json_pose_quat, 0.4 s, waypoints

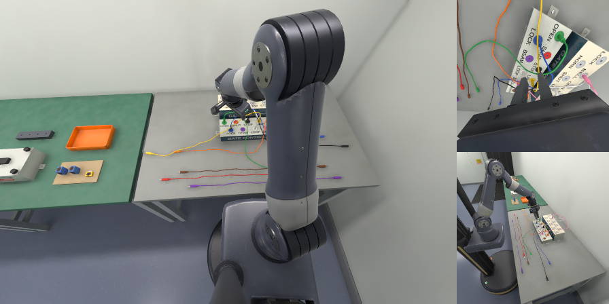R 524 116 159, 24 -24 -94, 70 71 0, 23. Base. Camera 7 156 740, 50 1 -87, 3 -100 0
{"arm": {"position": [0.524, 0.116, 0.159], "rotation": [0.159, 0.375, 0.911, -0.064], "gripper": 0.023}, "base": [0.000, 0.000, 0.000]}

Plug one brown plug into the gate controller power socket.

{"arm": {"position": [0.494, 0.063, 0.159], "rotation": [0.072, 0.186, 0.980, -0.016]}}
